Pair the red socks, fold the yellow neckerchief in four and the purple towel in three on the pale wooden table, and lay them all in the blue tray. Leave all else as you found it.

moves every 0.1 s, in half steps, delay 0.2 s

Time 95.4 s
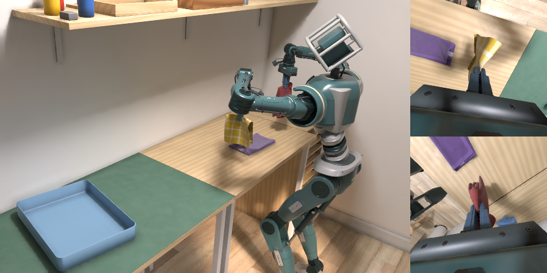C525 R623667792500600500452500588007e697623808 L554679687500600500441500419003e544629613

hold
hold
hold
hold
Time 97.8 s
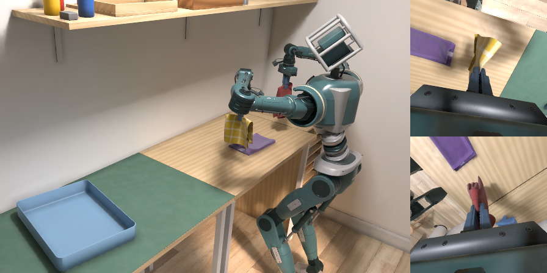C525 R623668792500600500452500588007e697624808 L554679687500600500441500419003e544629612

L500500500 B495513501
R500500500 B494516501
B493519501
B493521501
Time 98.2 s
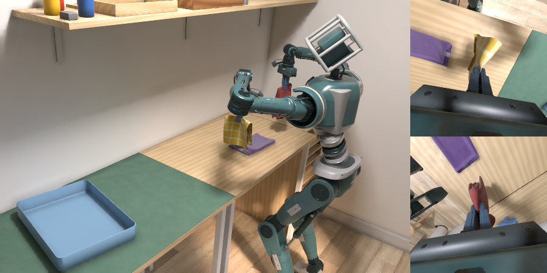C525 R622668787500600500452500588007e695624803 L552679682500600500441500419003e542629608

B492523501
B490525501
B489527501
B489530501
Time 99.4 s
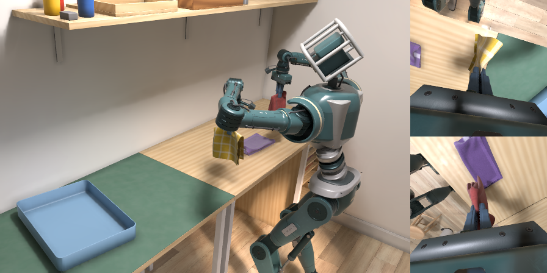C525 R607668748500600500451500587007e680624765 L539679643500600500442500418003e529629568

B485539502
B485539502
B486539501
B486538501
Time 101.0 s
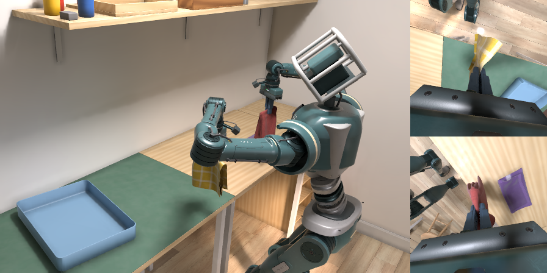C525 R584668686500600500449500586007e657624704 L518679579500600500444500417003e510629504

B495514501
B495511500
B497508500
B498505500
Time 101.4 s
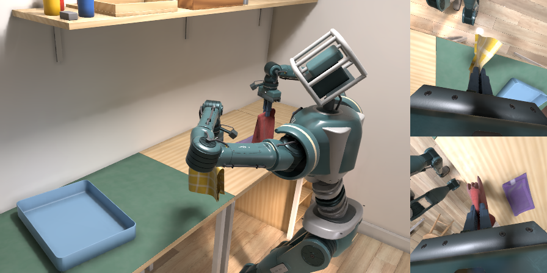C525 R581668678500600500449500586007e654624696 L515679570500600500444500417003e508629496

hold
B500502500
B501503500
B502506500
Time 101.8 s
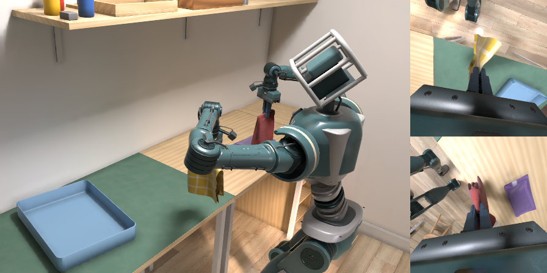C525 R580668675500600500449500586007e653624693 L515679568500600500444500417003e507629493

B503509501
B503512501
B504515501
B505517501
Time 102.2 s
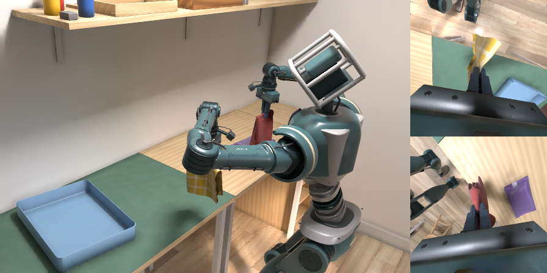C525 R578668674500600500449500586007e651624692 L513679567500600500444500417003e505629492

B506520501
B507522501
B508524501
B508526501
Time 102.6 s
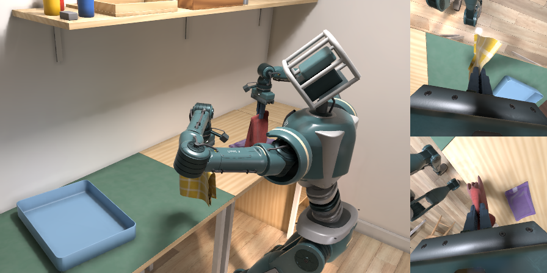C525 R572668669500600500449500586007e644624688 L506679562500600500444500417003e499629487

B508529501
B509530501
B510532502
B511534502
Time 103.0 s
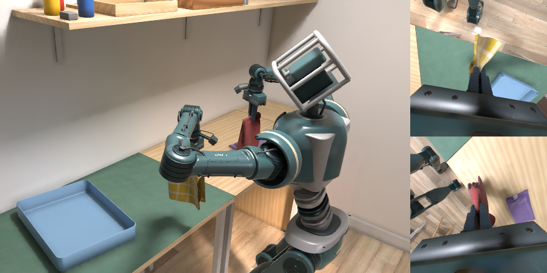C525 R561668662500600500448500586007e634624681 L496679554500600500445500417003e489629479

B511535502
B511535502
B511537502
B511538501
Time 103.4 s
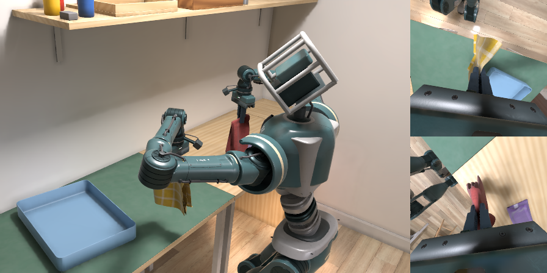C525 R548668653500600500448500585007e620624672 L483679545500600500445500416003e477629470

B511538501
B512539502
B512539502
B512539502
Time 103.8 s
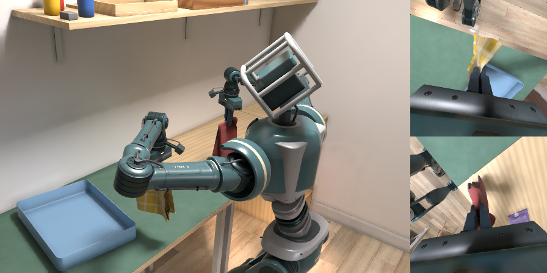C525 R533668642500600500448500585007e606624662 L469679534500600500446500416003e463629459

B512538502
B512538502
B511538502
B511536502
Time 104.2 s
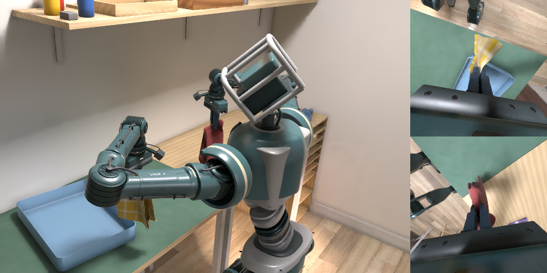C525 R518668631500600500447500585007e590624652 L455679523500600500446500416003e449629448

B511535502
B511534501
B510533501
B509532501
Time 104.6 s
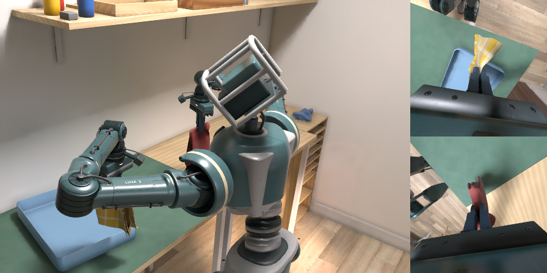C525 R503668621500600500446500584007e575624642 L441679512500600500447500415003e435629437

B509530502
B509528502
B508525501
B507523501
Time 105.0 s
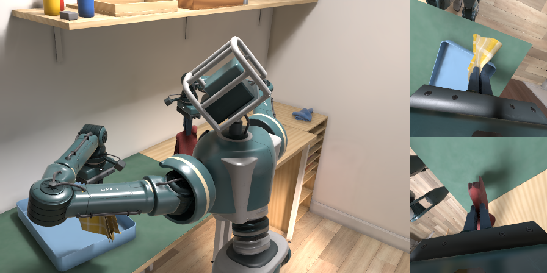C525 R491668612500600500446500584007e563624633 L429679503500600500447500415003e424629428

B506521501
B505518501
B505515501
B504513501
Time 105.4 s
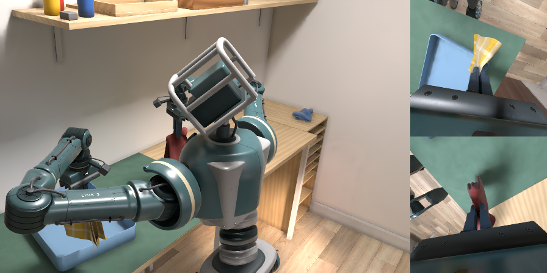C525 R482668605500600500446500584007e554624626 L420679496500600500447500415003e415629421

B503511500
B502508500
B502505500
hold
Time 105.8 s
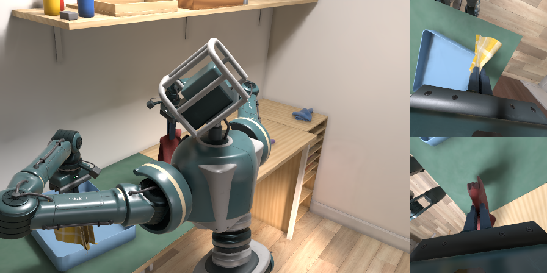C525 R477668601500600500446500584007e549624623 L415679492500600500447500415003e411629417

hold
hold
hold
hold
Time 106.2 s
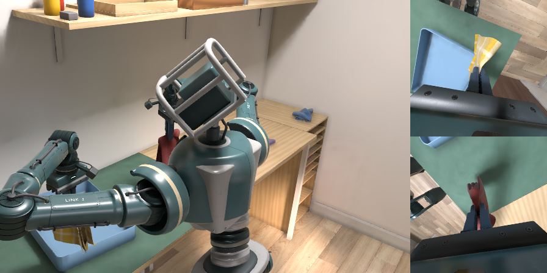C525 R475668601500600500446500584007e547624622 L414679491500600500447500415003e409629416

hold
hold
hold
hold
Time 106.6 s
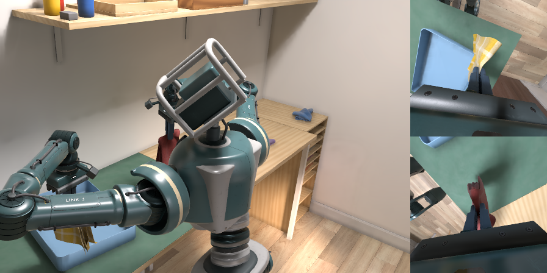C525 R475668601500600500446500584007e547624622 L414679491500600500447500415003e409629416

hold
hold
hold
hold
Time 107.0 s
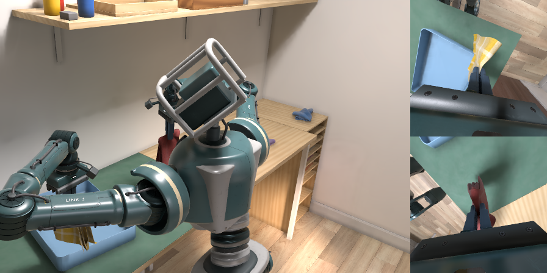C525 R475668601500600500446500584007e547624622 L414679491500600500447500415003e409629416

hold
hold
hold
hold
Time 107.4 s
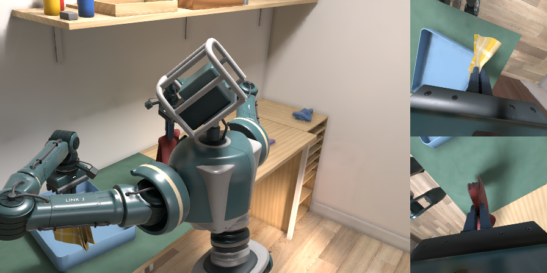C525 R475668601500600500446500584007e547624622 L414679491500600500447500415003e409629416

hold
hold
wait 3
L501506544500508500500
L502512590500516500500
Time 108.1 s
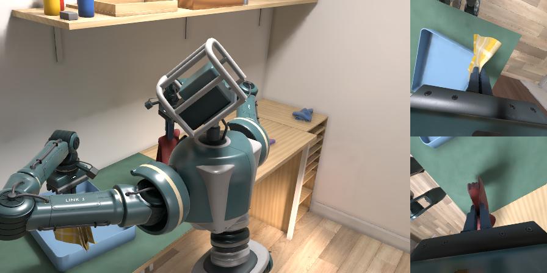C525 R475668601500600500446500584007e547624622 L414679491500600500447500415003e409629416

L504516616500520500500
L504518627502522499500
L504518627502524499500e480488628
L503522619503522501500
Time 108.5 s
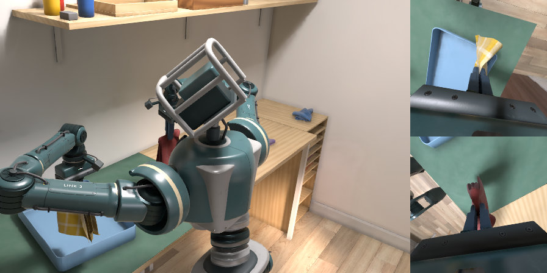C525 R475668601500600500446500584007e547624622 L415681511500600499438500422003e403626433

L501540589503516501500
L500560558504512498500
L496572524
L497578504
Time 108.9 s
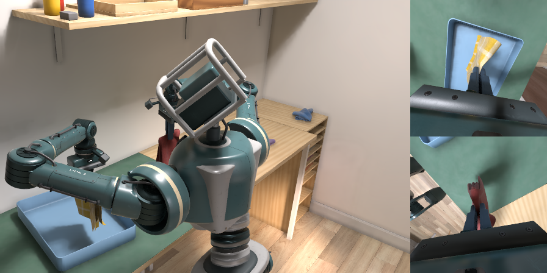C525 R476668601500600500446500584007e547624622 L415689533501600500427500432003e400626458

L496580495504500498500e495534494
L491578491505500496500e496536491
L476568478505500496500e495536471
L464560467506500495500e496534455
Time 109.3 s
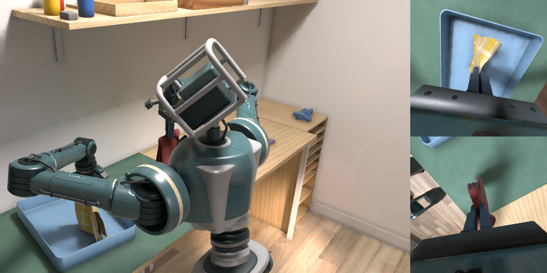C525 R475668601500600500446500584007e547624622 L415706534503600502426503433003e399634461

L456552459506500495500e499526447
L455548458505500493500
L455546458507500492500
L455546458507500492500
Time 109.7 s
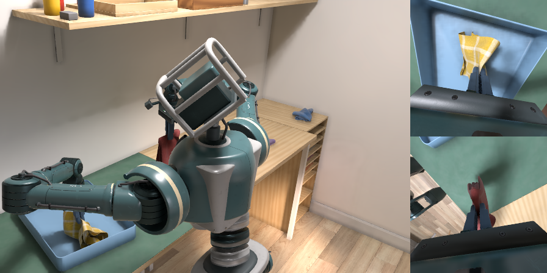C525 R476668601500600500446500584007e548623622 L407719527507600506426509433003e398642453

L459544462505500496500
L464540468503500496500
L472536476
L480530481502500499500
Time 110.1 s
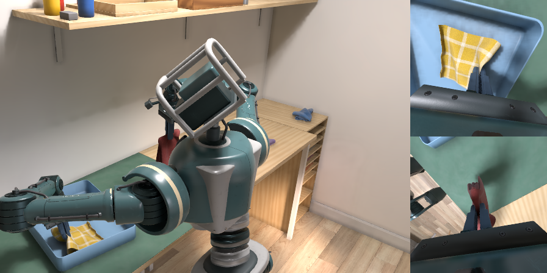C525 R475668601500600500446500584007e548624622 L397729519512599511427516434003e399648443

L490518489
hold
hold
hold
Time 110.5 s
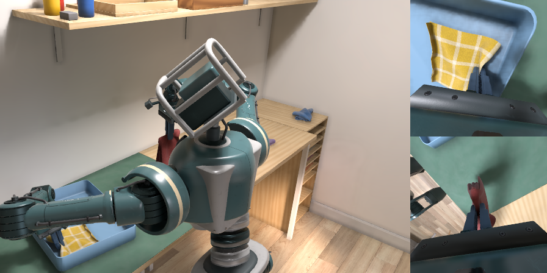C525 R475668601500600500446500584007e547624622 L394734515513598512427518434003e400651441

hold
hold
L501498502
hold
L501500502
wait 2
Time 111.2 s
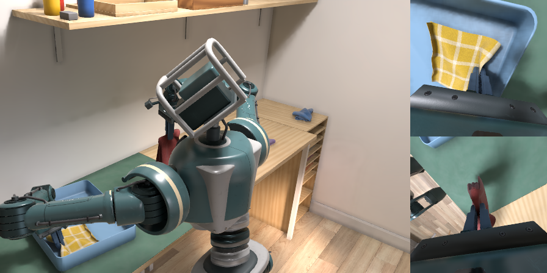C525 R475668601500600500446500584007e547624622 L394734516513598512427517434003e400651441

L500500500500500500537
hold
hold
hold
hold
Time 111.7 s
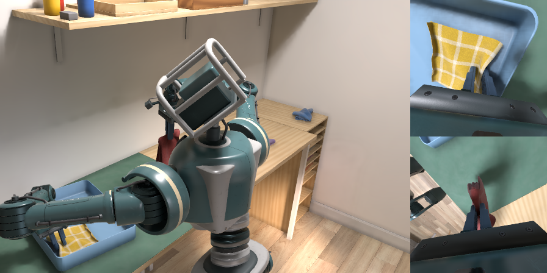C525 R475668601500600500446500584007e547624622 L394734516513598512427517434020e400651441

hold
hold
L499492498
L496478497e500484491
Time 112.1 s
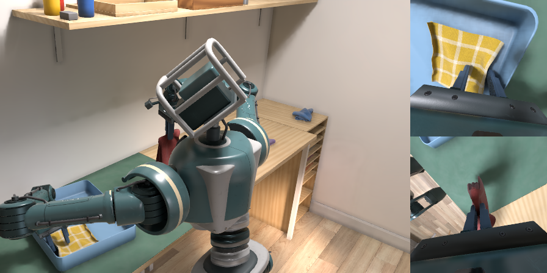C525 R475668601500600500446500584007e547624622 L394734516513598512427517434040e400651441

L496460497e499476494
L498448496
R496502493 L497426499500504500500
R491502482499498498500 L496402502500510500500
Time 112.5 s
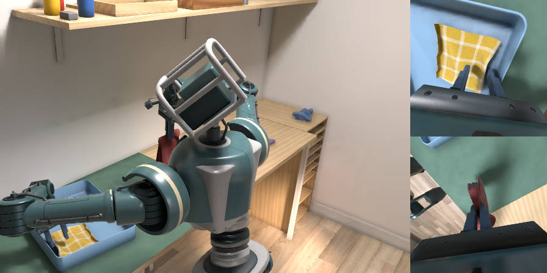C525 R475667601500600500446500584007e547624622 L393728515513598512427517434040e400648440

R478504455496496497500 L492410502499524503500
R461508421494496496500 L487444502500544504500
R450512402494494496500 L482476504501556506500e497484517
R448512399494494496500 L480488505499558507500
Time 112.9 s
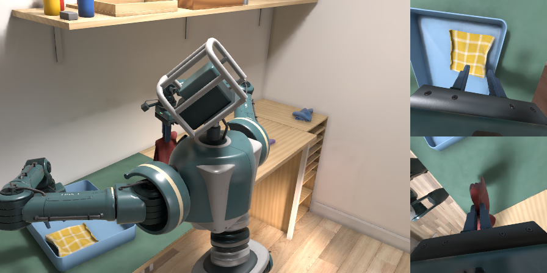C525 R472668593501600498444503583007e543622622 L392710515512599510418516445040e400641437

R451510399493494495500e404482473 L482490504499558507500
R450510398493492495500e403482465 L482490504502558508500
R450510398493492495500e405490460 L481492503502558508500
R449512396493494495500e406496453 L480492505499560507500
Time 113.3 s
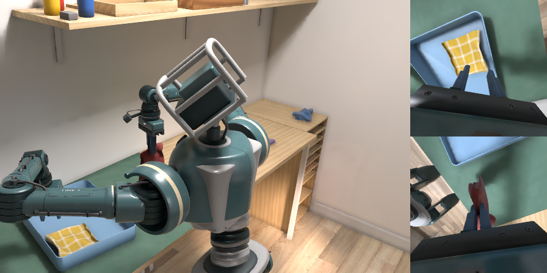C525 R461671571506600494441509580007e523619618 L388706516510599505402511486040e399639441

R450512398491494495500e413500449 L480492505499558507500
R448510399492494497500 L480490505500558509500
R452510401494494496500 L480490505502556508500
R457510412494494496500 L482492504501550506500
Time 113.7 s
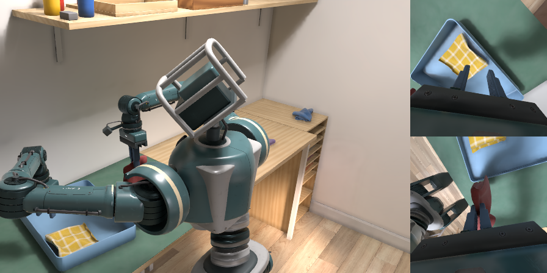C525 R450674548510599489437516576007e502617607 L383705517505600501405505530040e399638444

R465522433495494498500 L486496503500540504500
R475542454495496498500 L493496504500528504500
R483562475 L496498502499516503500
R490572494 L498498501
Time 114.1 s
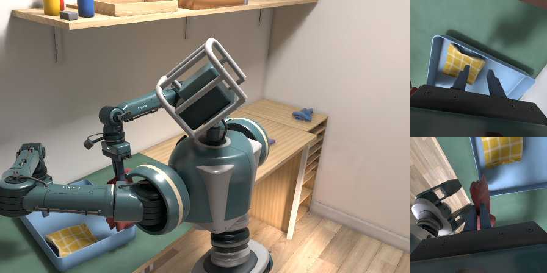C525 R441678530514598485434520573007e486620594 L380703518501600500421501561040e399638446

R490574507 L498500501500502500500
R487572515
R479564526
R469556537
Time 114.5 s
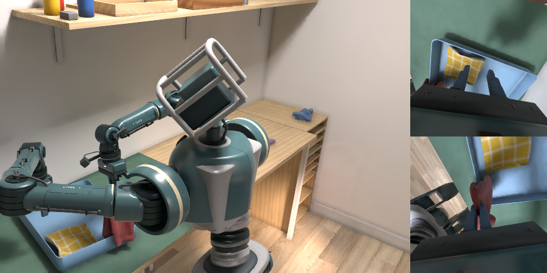C525 R438694529514598484434521573007e482628592 L379703518500600500424500565040e399638446

R461552544
R459548544
R459548544
R461550544
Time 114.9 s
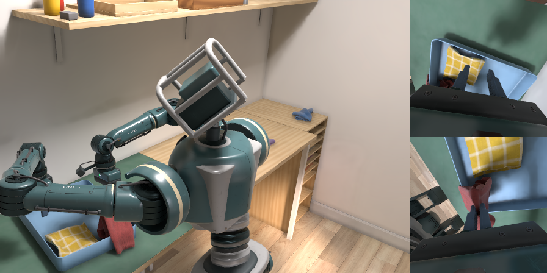C525 R431706537514598484434521572007e481636593 L379703518500600500424500565040e399638446

R461550544
R461548544
R462550545
R461550544
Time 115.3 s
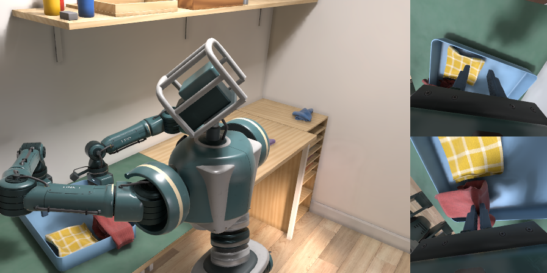C525 R422717547514598484434521572007e479644591 L379703518500600500424500565040e399638446

R462546541
R468542534
R476536528
R482532522
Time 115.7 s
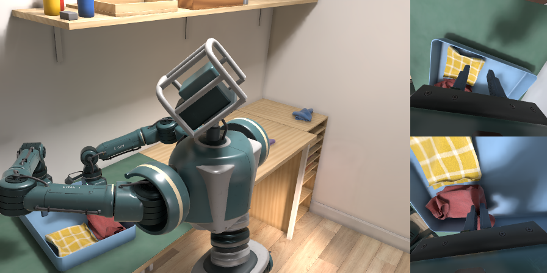C525 R414728556514598484434521572007e476652586 L379703518500600500424500565040e399638446

R489522514
R495510504502500499500
hold
hold
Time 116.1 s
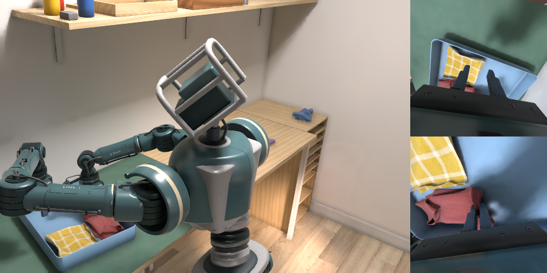C525 R411734560514598484434521572007e474657580 L379703518500600500424500565040e399638446

hold
R500500500500500500529
hold
hold
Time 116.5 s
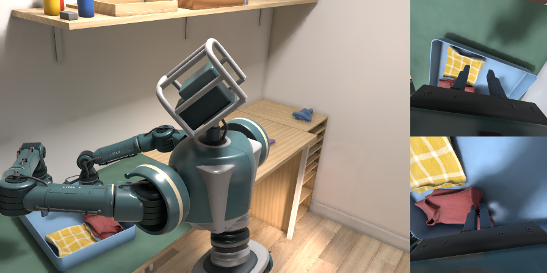C525 R411734560514598485434521573008e474658579 L379703518500600500424500565040e399638446

hold
hold
hold
R498494501
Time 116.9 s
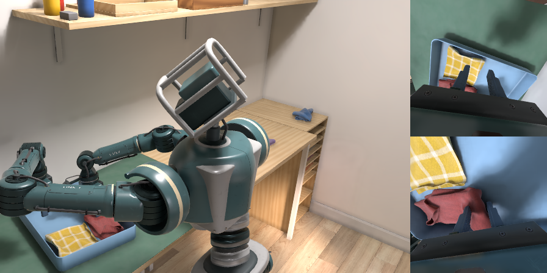C525 R410734560514598485434521573036e474658579 L379703518500600500424500565040e399638446

R496480502
R497466504
R497454504
R501436506 L504500503
R512414510501500502500 L512500512
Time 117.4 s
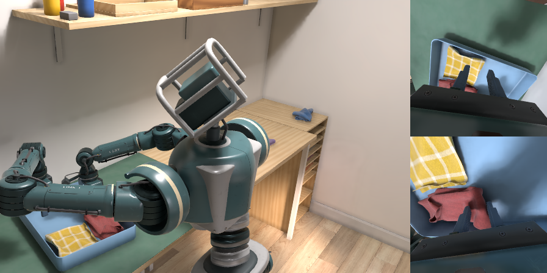C525 R410730561514598485434521573036e474655580 L379703518500600500424500565040e399638446

R529410523504500505518e532432565 L531502527501500502514e499494516
R559436547508502507500e558434587 L559504551e499492534
R580468563512502510500 L579504570501500502500e499496556
R591488571512500512500 L591506580502500504500e501496566
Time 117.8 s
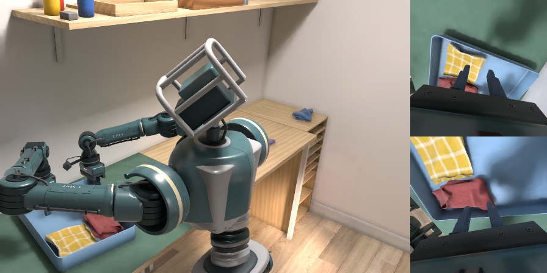C525 R413713563512598487434518573041e478644589 L383703521500600500424500565043e398637448

R593498572512500510500 L591506580e505498573
R593500572511500508500 L591504580503500501500e509500578
R594500574509498509500 L593506581503500501500e515502586
R593500572508496507500 L592506579504500503500e522506590
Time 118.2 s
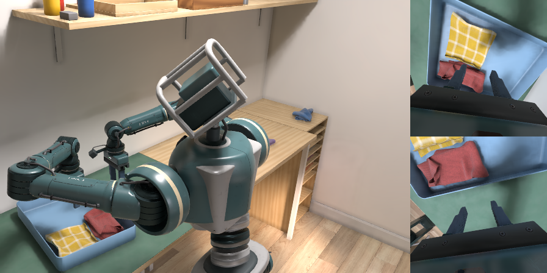C525 R432708578504600496434506575054e497634609 L401704537498600501424498565054e399637463

R595500571507496505500 L593506581e529504591
R592500570506494504500 L591504580503500501500e538504595
R595500571506492504500 L593506581501500502500e546506593
R594498570504492503500 L592506579504500503500e553504590
